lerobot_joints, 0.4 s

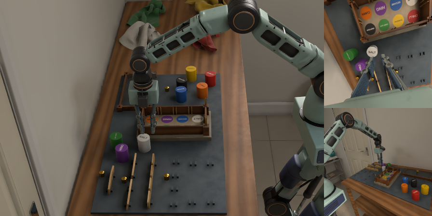R joints 5 44 0 77 0 59 -90, 623 -58 127, 1 0 -100, -100 10 -1, 24. Torso joints 388. Base. Camera 548 1333 1261, 1 -80 -60, -100 4 -7
{"j1.pos": 5.3, "j2.pos": 44.2, "j3.pos": -0.5, "j4.pos": 76.6, "j5.pos": 0.2, "j6.pos": 58.8, "j7.pos": -90.2, "grip.pos": 17, "t1.pos": 387.7, "forward.pos": 0.0, "left.pos": 0.0, "turn_left.pos": 0.0}

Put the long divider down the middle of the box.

{"j1.pos": -0.8, "j2.pos": 45.7, "j3.pos": 0.2, "j4.pos": 80.8, "j5.pos": -0.2, "j6.pos": 53.3, "j7.pos": -83.4, "grip.pos": 17, "t1.pos": 387.7, "forward.pos": -0.1, "left.pos": 0.0, "turn_left.pos": 0.0}
